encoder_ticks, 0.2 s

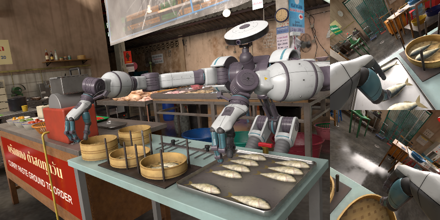R joints 126 36 -86 51 77 -59 18, 1056 -364 112, 0 0 -100, 100 -1 0, 19, tips 21 38 153, 29 77 154, 6 77 155. L joints 122 53 -84 95 60 -66 50, 884 280 77, 1 -1 -100, -100 -3 -1, 21, tips 21 -29 153, 23 -87 155, 9 -54 93. Torso joints 291. Base. Camera 1598 749 379, -69 -71 -15, -70 71 -11
3486,2456,1072,2625,2926,1382,2250,19,21,38,153,29,77,154,6,77,155,3432,2646,1088,3132,2732,1294,2616,21,21,-29,153,23,-87,155,9,-54,93,291,0,0,2048

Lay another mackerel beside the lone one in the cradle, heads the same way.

3487,2457,1072,2625,2926,1381,2250,19,21,38,153,29,77,154,6,77,155,3428,2654,1084,3130,2737,1302,2608,21,21,-29,153,22,-86,155,8,-55,93,290,0,0,2048
